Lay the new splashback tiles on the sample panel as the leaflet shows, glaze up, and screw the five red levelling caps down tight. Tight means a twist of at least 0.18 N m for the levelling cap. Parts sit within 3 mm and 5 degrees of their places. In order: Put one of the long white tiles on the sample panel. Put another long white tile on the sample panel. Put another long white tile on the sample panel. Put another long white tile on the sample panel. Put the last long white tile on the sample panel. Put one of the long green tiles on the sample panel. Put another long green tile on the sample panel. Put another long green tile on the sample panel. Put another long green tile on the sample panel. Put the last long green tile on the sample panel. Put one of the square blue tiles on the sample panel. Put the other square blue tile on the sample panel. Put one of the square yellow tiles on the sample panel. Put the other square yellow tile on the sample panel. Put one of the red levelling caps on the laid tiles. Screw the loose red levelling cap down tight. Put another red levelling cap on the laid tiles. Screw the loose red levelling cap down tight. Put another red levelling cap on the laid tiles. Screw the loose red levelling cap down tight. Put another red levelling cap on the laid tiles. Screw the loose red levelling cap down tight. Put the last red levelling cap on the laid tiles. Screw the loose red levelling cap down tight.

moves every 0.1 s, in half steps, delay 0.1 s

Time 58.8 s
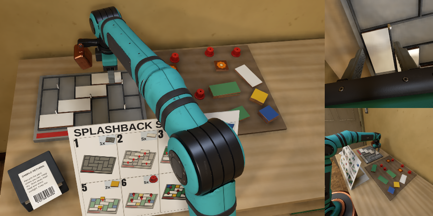C553 R466707440500600500514500401057

R640446509500534500500
R666466508500540500500
R678484509500542500500
R682492509500544498500
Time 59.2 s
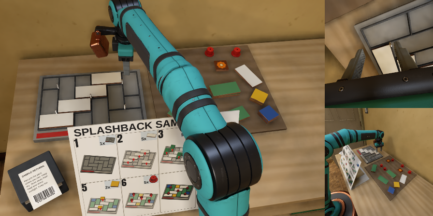C553 R487699442499600500497500400057

R685496511500546498500
R685498510500546498500
R685498511500546498500
R686498510500544498500
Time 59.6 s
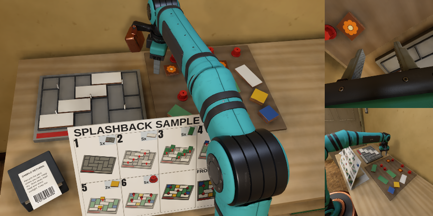C553 R515699444499600500473500404057

R686498511501544497500
R685498509502546499500
R686498509502546499500
R685498509500546500500
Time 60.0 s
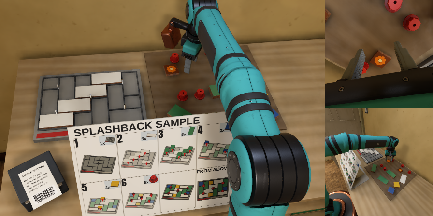C553 R543699446499600500451500413057

R684498510499544498500
R683500512499544498500
R678504510500544497500
R671510509500542497500
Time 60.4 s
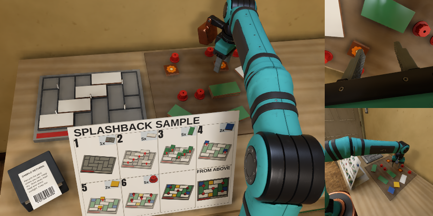C553 R571699447499600500432499427057

R646522507500536497500
R618534506500528497500
R577538503500518497500
R544534501501512498500
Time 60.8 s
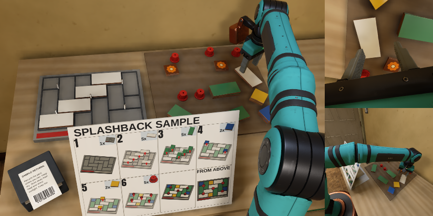C553 R593703449499600500419499441057

R518524498
hold
R501504498
hold
